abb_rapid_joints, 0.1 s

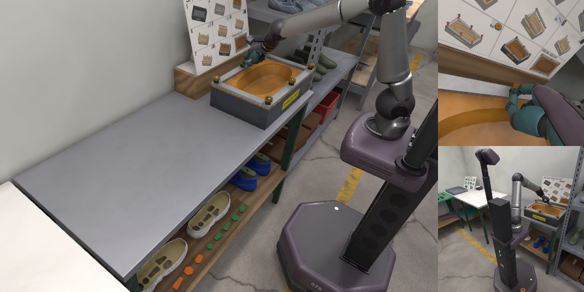R joints -26 26 -27 96 -18 30 48, 610 0 950, 0 0 -100, 86 -50 0, 0, tips 33 78 95, 28 105 123, 5 40 64, -10 38 58, -22 38 54. Torso joints 600. Base. Camera 57 1066 1509, 42 -64 -64, -81 -59 7
MoveAbsJ [-26.3,26.4,-26.9,96.1,-17.9,30.2,48.5], vmax, fine, tool0;
g_MoveTo 0.0;
Set_thumb [33.0,78.1,94.8];
Set_index [27.9,104.9,123.2];
Set_middle [5.4,40.1,64.2];
Set_ring [-9.6,37.8,58.4];
Set_little [-22.2,37.8,54.3];
Set_torso [600.0];
Set_base [0.0,0.0,0.0];

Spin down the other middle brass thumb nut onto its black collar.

MoveAbsJ [-23.9,28.7,-25.4,92.5,-16.3,30.9,46.5], vmax, fine, tool0;
Set_thumb [33.1,78.2,94.8];
Set_index [30.7,111.1,121.1];
Set_middle [5.4,39.7,64.4];
Set_ring [-9.7,37.8,59.1];
Set_little [-22.0,37.8,54.3];
Set_base [0.0,0.1,0.0];
